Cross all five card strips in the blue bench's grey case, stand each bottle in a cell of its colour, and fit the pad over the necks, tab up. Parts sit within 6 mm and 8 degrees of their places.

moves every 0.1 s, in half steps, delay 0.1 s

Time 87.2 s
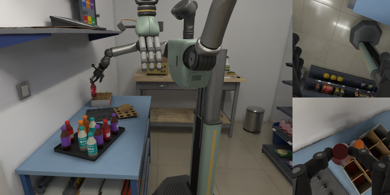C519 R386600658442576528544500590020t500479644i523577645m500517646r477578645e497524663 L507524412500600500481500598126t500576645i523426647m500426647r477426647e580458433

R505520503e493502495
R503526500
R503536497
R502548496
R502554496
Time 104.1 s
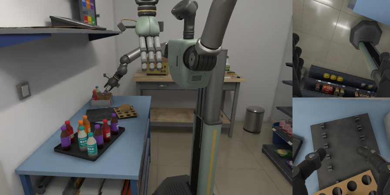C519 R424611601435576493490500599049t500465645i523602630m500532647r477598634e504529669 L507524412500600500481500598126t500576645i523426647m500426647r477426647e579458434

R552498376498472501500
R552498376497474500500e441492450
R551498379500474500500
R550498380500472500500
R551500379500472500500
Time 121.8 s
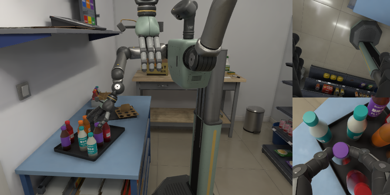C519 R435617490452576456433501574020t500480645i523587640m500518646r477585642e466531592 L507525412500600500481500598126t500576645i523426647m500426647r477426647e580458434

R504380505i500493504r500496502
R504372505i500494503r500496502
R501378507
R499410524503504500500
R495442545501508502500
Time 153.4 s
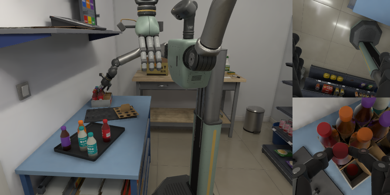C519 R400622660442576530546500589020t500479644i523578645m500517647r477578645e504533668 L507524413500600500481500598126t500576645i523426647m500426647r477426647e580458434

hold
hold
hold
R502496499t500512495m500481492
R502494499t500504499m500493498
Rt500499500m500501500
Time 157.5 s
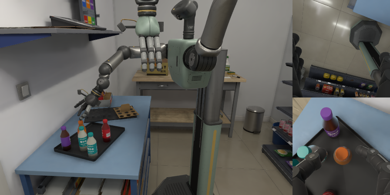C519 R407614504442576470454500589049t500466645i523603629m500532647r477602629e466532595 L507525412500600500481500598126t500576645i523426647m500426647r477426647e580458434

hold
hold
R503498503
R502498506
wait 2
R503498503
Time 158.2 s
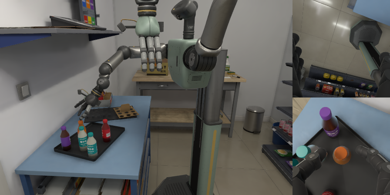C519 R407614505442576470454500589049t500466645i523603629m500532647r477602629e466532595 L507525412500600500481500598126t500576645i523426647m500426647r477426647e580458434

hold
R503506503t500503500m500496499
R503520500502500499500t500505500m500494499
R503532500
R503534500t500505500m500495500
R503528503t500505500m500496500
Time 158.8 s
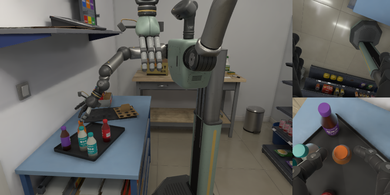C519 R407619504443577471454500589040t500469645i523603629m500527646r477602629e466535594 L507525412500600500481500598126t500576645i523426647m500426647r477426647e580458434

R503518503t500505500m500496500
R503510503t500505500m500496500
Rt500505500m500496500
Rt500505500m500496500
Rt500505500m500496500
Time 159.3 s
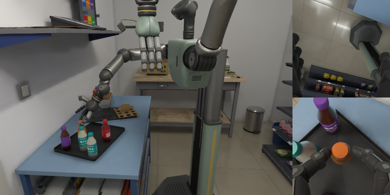C519 R407623505443576471454500589028t500476645i523603629m500522646r477602629e466537593 L507525412500600500481500598126t500576645i523426647m500426647r477426647e580458434

Rt500504500m500496500
Rt500499500m500496500
Rt500503499m500496499
Rt500509497i500495504m500486495r500496503
Rt500516494i500494505m500478491r500494505
Rt500518493i500494505m500477489r500494505
Rt500518493i500494505m500477489r500494505
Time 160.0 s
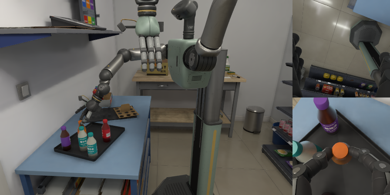C519 R407623505443576471454500589021t500479645i523599632m500517646r477599633e466537593 L507525412500600500481500598126t500576645i523426647m500426647r477426647e580458434

Ri500494505r500494505
R503496503i500493505m500477490r500493505
R503492503i500493504r500493505
R501478504i500493504
R501456504i500493504r500495503
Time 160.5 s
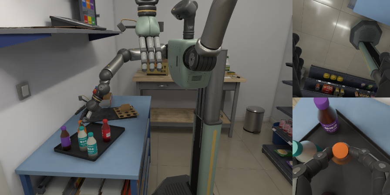C519 R407623505443577471454500589020t500480644i523589639m500517646r477590639e466536594 L507525412500600500481500598126t500576645i523426647m500426647r477426647e580458434

R502442519498502501500i500493504r500497502
R506442539500506500500i500493504
R507450569500514500500i500494503m500476489r500498501
R505462599500520500500
R506470621500524500500
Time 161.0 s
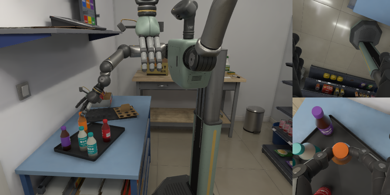C519 R408610515441576475461500592020t500480644i523580644m500517646r477585642e467528606 L507525412500600500481500598126t500576645i523426647m500426647r477426647e580458434

R507472630500526500500
R508472635500526500500i500498500r500498501
R507470633500526500500e525478582
R506470631501526502500e529480577
R506470631501526502500e533486576
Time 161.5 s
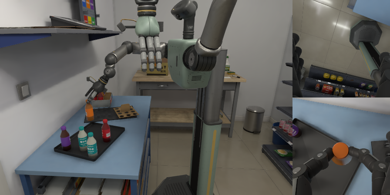C519 R409603551436576489484501599020t500480644i523577645m500517646r477583643e473523630 L507524412500600500481500598126t500576645i523426647m500426647r477426647e580458434

R509472632500526500500e539488577
R507472630500526500500e542488571
R507472633502528499500e547488568
R507470633502528499500r500498501
R506470629500526500500
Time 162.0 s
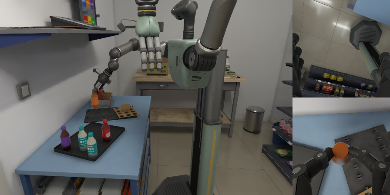C519 R410595588436576506509500600020t500480644i523577645m500517646r477583643e486520651 L507525412500600500481500598126t500576645i523426647m500426647r477426647e580458434

R508470627501526502500
R507470630501526502500
R508472627500526500500
R507470630500526500500e552502543
R507470630500528500500e545498533
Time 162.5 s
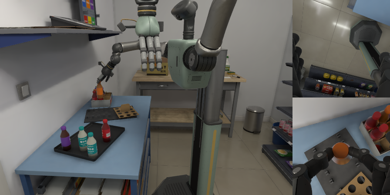C519 R411588624439576521533501594020t500480644i523577645m500517646r477581644e502522667 L507524412500600500481500598126t500576645i523426647m500426647r477426647e580458434

R507474630502528499500e544500529
R507480626503526500500
R507484620501524502500
R507490610501522502500
R506502593501520502500
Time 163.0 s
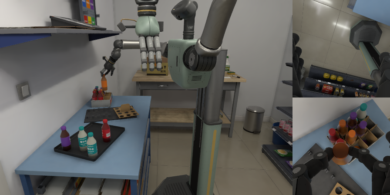C519 R412583660446576535555500583020t500480644i523577645m500517646r477581644e513524674 L507524413500600500481500598126t500576645i523426647m500426647r477426647e580458434

R505514570500516500500
R504532546500512500500
R503554523
R503560507
R504552502
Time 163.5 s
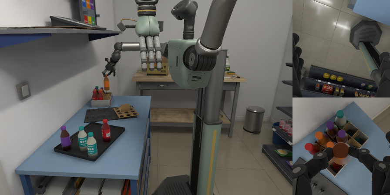C519 R413593675450576541564500577020t500480644i523577645m500517646r477581644e515528675 L507524413500600500481500598126t500576645i523426647m500426647r477426647e580458434

R503530497
R503510497
hold
hold
hold
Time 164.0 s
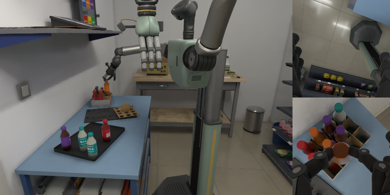C519 R413600675450576541564500577020t500480644i523577645m500517646r477581644e515529675 L507524413500600500481500598126t500576645i523426647m500426647r477426647e580458434

hold
R503494495
hold
R503494495
hold
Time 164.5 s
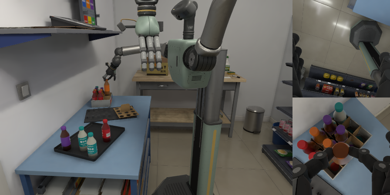C519 R413600675450576541564500577020t500480644i523577645m500517646r477581644e515528675 L507524413500600500481500598126t500576645i523426647m500426647r477426647e580458434

hold
hold
R504506499
R504516499
R506524501
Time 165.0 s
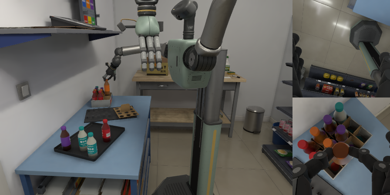C519 R413601674450576541564500577020t500480644i523577645m500517646r477581644e515529675 L507524413500600500481500598126t500576645i523426647m500426647r477426647e580458434

R504532499
R503546497e488502494
R501558494
R501562494
R502560496
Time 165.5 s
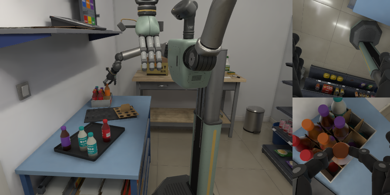C519 R413614674450576541564500577020t500480644i523577645m500517646r477581644e512531674 L507524413500600500481500598126t500576645i523426647m500426647r477426647e580458434

R503542497
R503526497
R503508497
hold
R504498499
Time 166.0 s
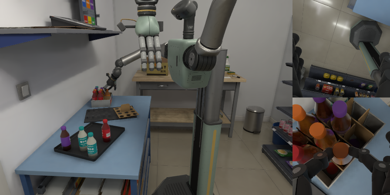C519 R413623674450576542564500577020t500480644i523577645m500517646r477581644e510533673 L507524413500600500481500598126t500576645i523426647m500426647r477426647e580458434

hold
R503500500t500512496m500481493
R503498500t500504499m500493498
Rt500499500m500501500
hold
Rt500499500m500501500
hold
R502494499t500497500i500505498m500504500r500504498
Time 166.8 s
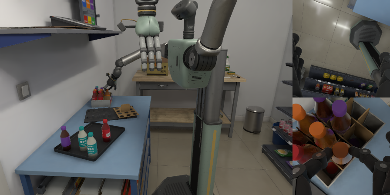C519 R413623674450576541564500577025t500477645i523577645m500519646r477581644e510533673 L507524413500600500481500598126t500576645i523426647m500426647r477426647e580458434

R503474500t500493500i500511495m500508500r500510494
R503454497t500488500i500514493m500511500r500512492
R503446487i500516490m500510500r500512492
R501448473500498500500t500493500i500515490r500512491
R503468449500490500500t500497500r500510492
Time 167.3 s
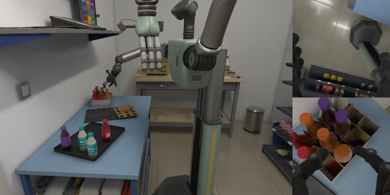C519 R413613671450576541563500577047t500467645i523595635m500531647r477595635e512531674 L507524413500600500481500598126t500576645i523426647m500426647r477426647e580458434

R502484423500482500500i500507494
R502496401500478500500m500501500r500504497e477494488
R501498381500474500500e466492481
R502498372500474500500i500504496r500501499e457494476
R505498373500474500500i500504496e452492472
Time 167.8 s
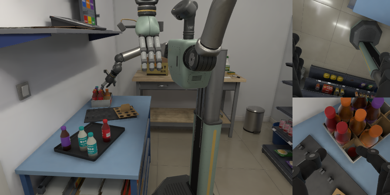C519 R413612643442576530546500589049t500466645i523598633m500532646r477602629e506529670 L507524413500600500481500598126t500576645i523426647m500426647r477426647e579458434

R505498373500474500500i500504496
R503498377500474500500
R503500374500474500500
R502498372500474500500
R502498375500474500500e444492443
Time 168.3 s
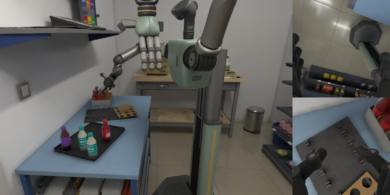C519 R413612607437576515522500597049t500466645i523598633m500532646r477602629e492528659 L507524412500600500481500598126t500576645i523426647m500426647r477426647e580458434

R502498375498474501500i500506494
R503496374498474501500
R505498373500474500500
R503498374500474500500i500504496
R501498373499472498500e457498427
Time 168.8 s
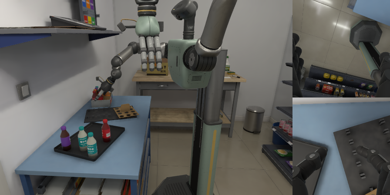C519 R414611572435576499498500600049t500466645i523599632m500532646r477602629e478528641 L507524412500600500481500598126t500576645i523426647m500426647r477426647e580458434

R502500375499474498500e464498424
R503498374498474501500e464500421
R503498377498474501500
R502496378500474500500i500504496
R503498377500474500500
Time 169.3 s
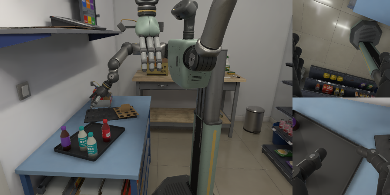C519 R414612537437576483473500596049t500466645i523598633m500532646r477602629e469528618 L507525412500600500481500598126t500576645i523426647m500426647r477426647e580458434

R503498377500474500500
R503498377497474500500
R501498381497474500500i500504496
R502498391498474501500
R501500406500476500500
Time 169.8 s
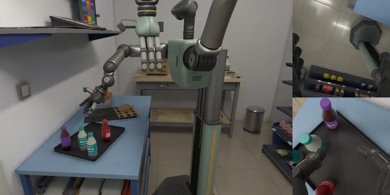C519 R414612502444576468450500587049t500466645i523598633m500532646r477602629e466530596 L507525412500600500481500598126t500576645i523426647m500426647r477426647e580458434

R502504426500486500500
R504506435i500506494
R504506453
R502504470
R503502487i500504496
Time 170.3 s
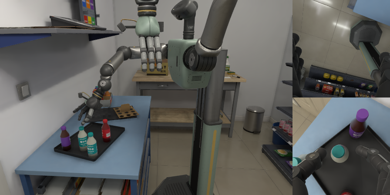C519 R414614486446576464445500583049t500466645i523599632m500532646r477602629e467532582 L507525412500600500481500598126t500576645i523426647m500426647r477426647e580458434

hold
hold
R501498504
hold
Ri500504496
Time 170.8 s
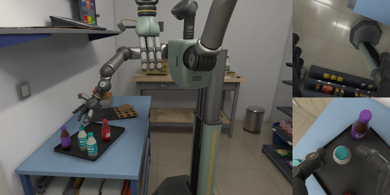C519 R414614485446576464445500583049t500466645i523598633m500532646r477602629e467532581 L507524412500600500481500598126t500576645i523426647m500426647r477426647e580458434

R503498503
R502500506
hold
Ri500504496
hold
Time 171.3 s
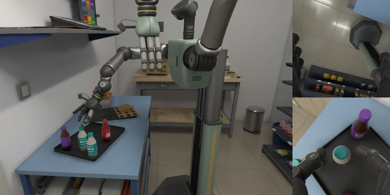C519 R414614486446576464445500583049t500466645i523598633m500532646r477602629e467533581 L507525412500600500481500598126t500576645i523426647m500426647r477426647e580458434

hold
R501512502499498498500t500504500m500497500
R503526500t500505500m500495500
R503532500
R503530500t500505500m500495500
R503524503t500505500m500495500
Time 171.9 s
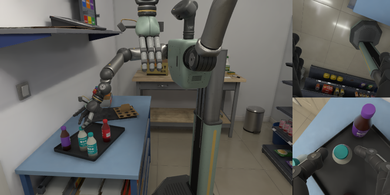C519 R415620485447576463444501583041t500470645i523598633m500528647r477602629e468536580 L507525412500600500481500598126t500576645i523426647m500426647r477426647e580458434

R503516503t500505500m500495500
Rt500505500m500495500
Rt500505500m500495500
Rt500505500m500495500
Rt500505500m500495500
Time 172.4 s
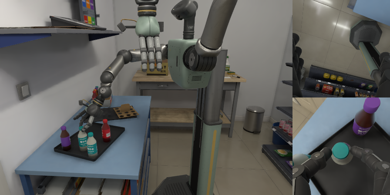C519 R415623485447576463444501583027t500476645i523598633m500521646r477602629e468538580 L507525412500600500481500598126t500576645i523426647m500426647r477426647e580458434

Rt500505500m500495500
Rt500501500m500498500
Rt500507498i500503497m500489496r500497502
Rt500513495i500500499m500480491r500495504
Rt500517493i500497502m500474488r500494505
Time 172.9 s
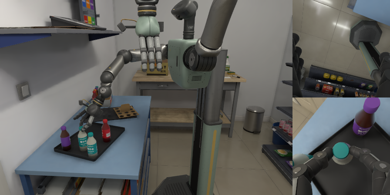C519 R415623485447576463444501583022t500479645i523597634m500519647r477601630e468538580 L507525412500600500481500598126t500576645i523426647m500426647r477426647e580458434

R503498503i500496503r500494505
R503498503t500517493i500496503m500475489r500494505
Ri500498501r500493505
R503494503i500499500r500493504
R503486503r500493504
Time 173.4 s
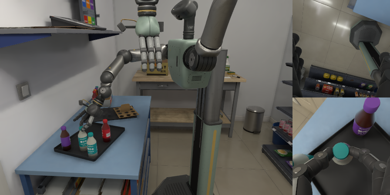C519 R415623485447576463444501583020t500480645i523588641m500518646r477592637e468538580 L507525412500600500481500598126t500576645i523426647m500426647r477426647e580458434

R501468504i500502499r500493504
R499450508r500494504
R500444526500504500500
R501448546500508500500r500494503
R498460574500514500500r500494503
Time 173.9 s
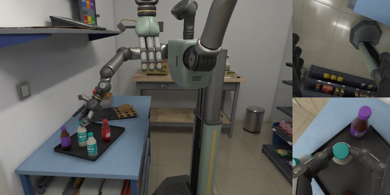C519 R414613489446576464446501584020t500480645i523588641m500518646r477583642e467531586 L507525412500600500481500598126t500576645i523426647m500426647r477426647e580458434

R494470600500520500500
R493476616500524500500
R492474624501526502500
R492474627501526502500
R492474627500528500500
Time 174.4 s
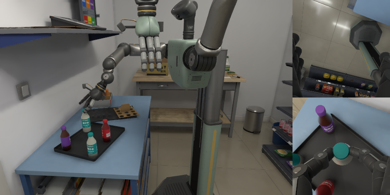C519 R412606518440576476464500593020t500480645i523589640m500518646r477578645e467526608 L507525412500600500481500598126t500576645i523426647m500426647r477426647e580458434

R494474626500528500500
R492476627500526500500
R491476626502526499500
R492474627502526499500
R494474626501526502500e530482566
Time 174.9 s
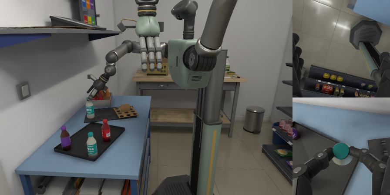C519 R409600553436576492489501599020t500480645i523589640m500518646r477578645e473522630 L507524412500600500481500598126t500576645i523426647m500426647r477426647e580458434

R494474626501526502500
R492476624500526500500
R492476624500526500500
R491474626500526500500
R492474624502526499500
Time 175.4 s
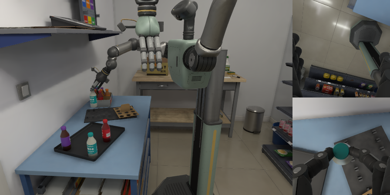C519 R406593588436576508513501599020t500480645i523589640m500518646r477578645e484520649 L507524412500600500481500598126t500576645i523426647m500426647r477426647e580458434

R494474626502528499500e535494544
R494474626501528502500e540490543
R492474624501526502500
R492474624500526500500
R491474626500528500500
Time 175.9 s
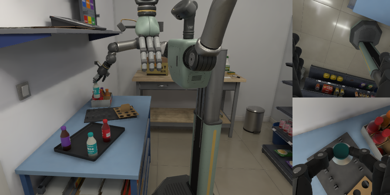C519 R403587623440576524538500593020t500480645i523589640m500518646r477578645e495519661 L507524412500600500481500598126t500576645i523426647m500426647r477426647e580458434

R492478624501528502500
R492482624503526500500
R491488623502526499500
R492492620500526500500
R492494624501526502500e507498505
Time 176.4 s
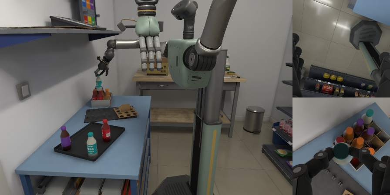C519 R400583658448576539560500580020t500480645i523589640m500518646r477578645e501521666 L507524413500600500481500598126t500576645i523426647m500426647r477426647e580458434

R492496624501526502500
R492496617501526502500
R493498606501524502500
R495500589501520502500
R497512567501516502500
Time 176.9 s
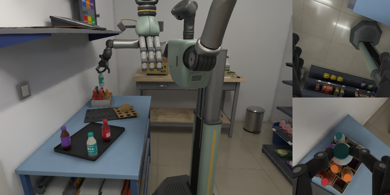C519 R397583691459576550577500564020t500480644i523589640m500518646r477578645e500521665 L507524413500600500481500598126t500576645i523426647m500426647r477426647e580458434

R498526548500512500500
R500546528
R500560513
R503554503
R503538497501500502500
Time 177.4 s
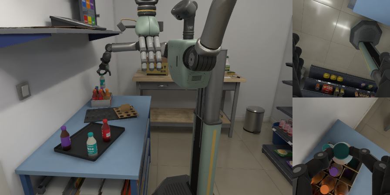C519 R396595701463576553581500558020t500480644i523589640m500518646r477578645e497526663 L507524413500600500481500598126t500576645i523426647m500426647r477426647e580458434

R503516495
R505504496
hold
R503494497
hold
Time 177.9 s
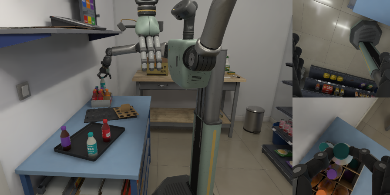C519 R397600701462576553581500558020t500480644i523589640m500518646r477578645e497527663 L507524413500600500481500598126t500576645i523426647m500426647r477426647e580458434

hold
R502494496
R503492495
R503492495
hold
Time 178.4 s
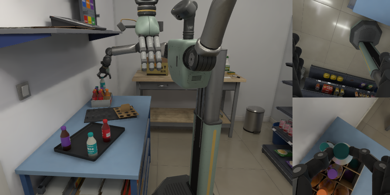C519 R396599701462576553581500558020t500480644i523589640m500518646r477578645e497527663 L507524413500600500481500598126t500576645i523426647m500426647r477426647e580458434

hold
hold
R502506499
R500516500
R500524500
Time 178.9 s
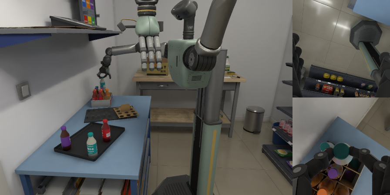C519 R396601701462576553581500558020t500480644i523589640m500518646r477578645e496528663 L507524413500600500481500598126t500576645i523426647m500426647r477426647e580458434

R502532499
R504546499
R506558498
R505562496
R503560495
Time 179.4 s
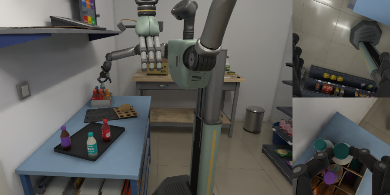C519 R396614701462576553581500558020t500480644i523589640m500518646r477578645e494534661 L507524413500600500481500598126t500576645i523426647m500426647r477426647e580458434

R503546497
R504526499
R503508497
hold
R503498497
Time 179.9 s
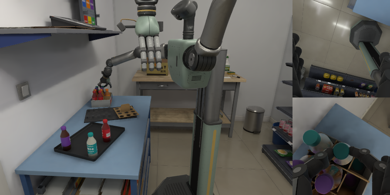C519 R396623701462576553581500558020t500480644i523589640m500518646r477578645e493537659 L507524413500600500481500598126t500576645i523426647m500426647r477426647e580458434

hold
Rt500513496m500481493
Rt500504499m500493498
Rt500499500m500501500
R504496499
